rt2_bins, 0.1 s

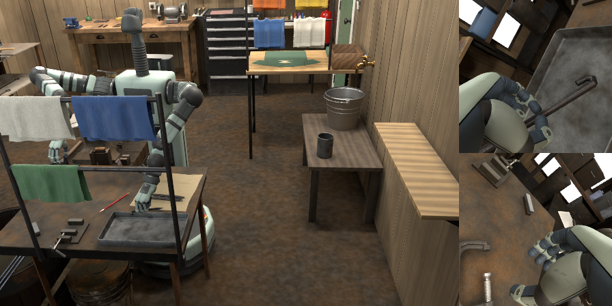R 426 -263 885, -1 0 -100, 100 -1 -1, 39, tips 12 13 104, 18 65 105, 3 65 105, -11 65 102. L 619 219 802, 0 1 -100, -98 20 0, 0, tips 15 -29 90, 16 -46 91, 5 -38 54, -8 -36 48. Base. Camera 1741 892 1724, -85 -24 -47, -25 97 -4

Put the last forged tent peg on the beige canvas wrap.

0 128 128 128 128 128 128 130 128 128 128 128 128 128 128 128 128 128 128 128 122 127 130 128 128 129 255 128 128 128 128 128 128 128 128 128 128 128 128 128 128 128
